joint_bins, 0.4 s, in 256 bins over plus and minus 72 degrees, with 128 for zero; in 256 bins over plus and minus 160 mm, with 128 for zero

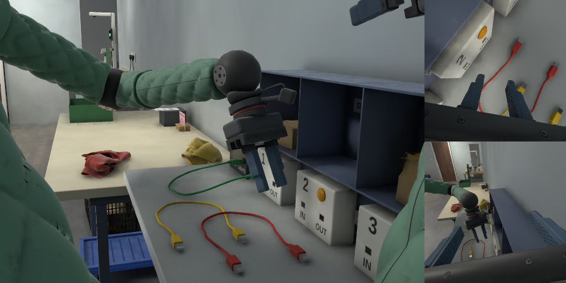R joints 18 29 20 128 -78 84 -38, 603 -312 374, 34 93 -16, 93 -31 20, 110. L joints 61 35 -75 122 -115 73 4, 613 -52 89, 10 -44 -89, -98 -21 -1, 37. Torso joints 729. Camera 174 -656 327, 46 86 -22, 89 -46 1

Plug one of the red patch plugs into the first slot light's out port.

128 128 128 128 128 128 128 255 131 119 125 121 141 128 101 85 128
